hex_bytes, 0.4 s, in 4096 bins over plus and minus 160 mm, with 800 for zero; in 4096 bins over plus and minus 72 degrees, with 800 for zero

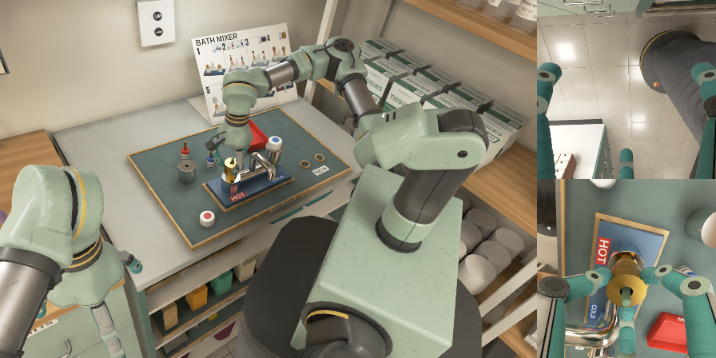R -3 691 755, 0 100 0, -36 0 93, 37, tips 0 -27 146, 23 12 146, -23 14 146. L -175 548 250, 0 100 0, 42 0 91, 142, tips 0 82 147, 71 -41 147, -71 -41 147. Base. Camera 818, 10 69 71, 99 -14 0

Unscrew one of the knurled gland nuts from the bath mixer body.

8038037D28018023D7D9F8008467D37BE7D37CD8427D27D2800800800800800800000800800800800800800800800800800800800
